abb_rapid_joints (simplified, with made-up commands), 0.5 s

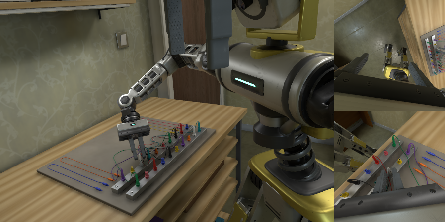R joints 38 89 -68 104 137 -59 -103, 317 -313 867, 1 74 -67, 100 -1 0, 17. L joints 160 40 -113 101 145 -106 58, 295 173 1268, 0 0 -100, 0 -100 0, 110. Torso joints 407. Base. Camera 411 460 1312, -24 -90 -36, -95 29 -10
T_ROB_R: MoveAbsJ [37.9,89.4,-67.8,103.7,137.5,-59.1,-102.7], v10, fine, tool0;
T_ROB_R: g_MoveTo 17.1;
T_ROB_L: MoveAbsJ [159.5,39.9,-112.8,101.2,144.8,-105.7,58.3], v10, fine, tool0;
T_ROB_L: g_MoveTo 110.0;
Set_torso [407.2];
Set_base [0.0,0.0,0.0];

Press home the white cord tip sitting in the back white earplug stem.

T_ROB_R: MoveAbsJ [37.8,89.1,-67.8,103.8,137.2,-58.8,-102.5], v10, fine, tool0;
T_ROB_R: g_MoveTo 0.1;
